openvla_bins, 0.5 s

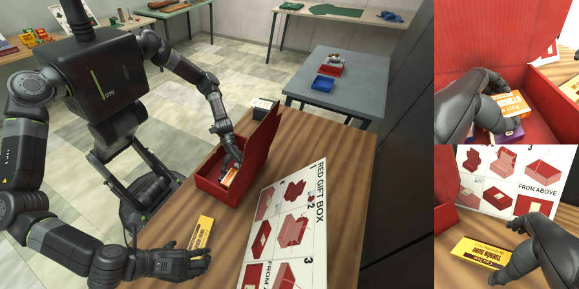R -79 305 591, 29 22 93, 94 10 -32, 96, tips 15 -9 123, 21 101 126, 4 103 125, -13 104 122, -28 101 104. L 55 137 801, -26 96 4, -81 -24 53, 50, tips 16 -13 124, 21 -75 125, 4 -80 125, -12 -78 121, -27 -77 109. Base. Camera 712, -1 -70 -71

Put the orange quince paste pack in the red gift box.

141 131 168 127 130 131 192 128 143 130 128 122 129 128 120 128 128 120 129 128 122 131 128 128 128 128 128 128 147 129 149 131 129 118 130 128 119 130 128 123 129 128 124 128 128 128 128
